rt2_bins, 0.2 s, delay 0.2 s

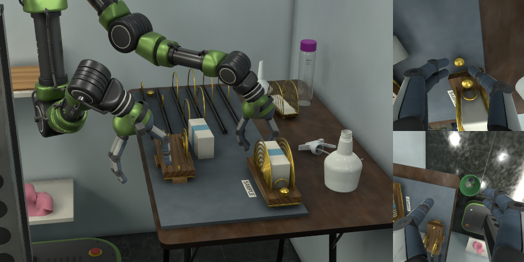R 283 -518 187, 19 -12 -98, -95 -26 -15, 95, tips 0 -57 145, 12 55 146, -12 55 147. L 626 -210 67, 0 0 -100, 94 -34 0, 36, tips 0 27 145, 12 -26 147, -12 -26 147. Base. Camera 180 -1815 888, 15 89 -43, 99 -17 1

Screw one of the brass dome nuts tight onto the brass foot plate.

0 128 128 128 128 128 128 64 128 128 128 128 128 128 128 128 128 127 128 114 128 128 128 182 128 128 128 128 128 128 128 128 128 128 128 128
